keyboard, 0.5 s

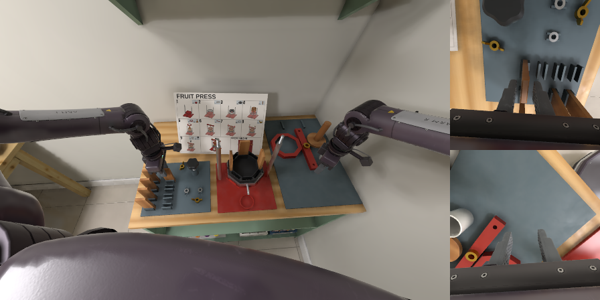R 388 601 341, 0 100 0, -65 0 -76, 40. L -250 617 334, 0 100 0, 7 0 -100, 26. Base. Head 11 54. Camera 730, 0 82 58, 100 0 0

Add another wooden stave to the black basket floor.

L> x26
